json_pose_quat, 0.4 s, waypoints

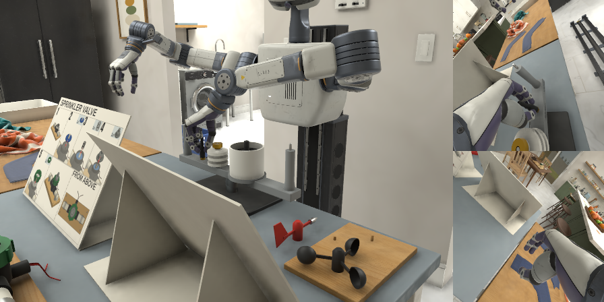R 520 -376 252, 0 0 -100, 98 17 0, 37, tips 15 21 124, 24 73 125, 7 73 125, -10 40 66, -22 39 59. L 482 -10 110, -1 0 -100, -43 90 0, 8, tips 15 -35 124, 23 -59 125, 6 -58 125, -10 -41 58, -21 -40 52. Camera 1124 820 417, -63 -72 -29, -74 67 -3
{"right": {"position": [0.520, -0.376, 0.252], "rotation": [0.001, 0.642, 0.766, -0.001], "gripper": 0.037, "thumb": [0.015, 0.021, 0.124], "index": [0.024, 0.073, 0.125], "middle": [0.007, 0.073, 0.125], "ring": [-0.010, 0.040, 0.066], "little": [-0.022, 0.039, 0.059]}, "left": {"position": [0.482, -0.010, 0.110], "rotation": [0.003, 0.220, -0.976, 0.000], "gripper": 0.008, "thumb": [0.015, -0.035, 0.124], "index": [0.023, -0.059, 0.125], "middle": [0.006, -0.058, 0.125], "ring": [-0.010, -0.041, 0.058], "little": [-0.021, -0.040, 0.052]}}

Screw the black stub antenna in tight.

{"right": {"position": [0.520, -0.376, 0.253], "gripper": 0.038, "thumb": [0.014, 0.020, 0.124], "ring": [-0.010, 0.041, 0.066], "little": [-0.021, 0.039, 0.059]}, "left": {"position": [0.482, -0.012, 0.111], "rotation": [0.002, -0.123, -0.992, 0.002], "gripper": 0.000, "thumb": [0.016, -0.048, 0.120], "index": [0.023, -0.055, 0.124], "middle": [0.006, -0.054, 0.123], "ring": [-0.010, -0.043, 0.056], "little": [-0.021, -0.041, 0.051]}}
